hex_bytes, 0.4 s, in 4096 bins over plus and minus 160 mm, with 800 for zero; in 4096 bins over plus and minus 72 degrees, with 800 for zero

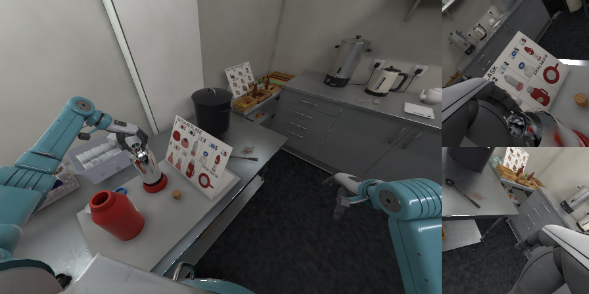R 358 453 242, 0 100 0, 25 0 97, 96, tips 15 -12 123, 21 106 124, 4 106 125. L -365 444 475, 0 100 0, -90 0 -43, 37, tips 15 -20 124, 22 -71 125, 4 -72 125. Base. Head 14 43. Camera 740, 0 68 73, 100 0 0

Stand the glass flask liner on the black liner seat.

8008008008008008000008008008008008008008008008007F07F1825800800800C63800800800800800800800800800800800800800800
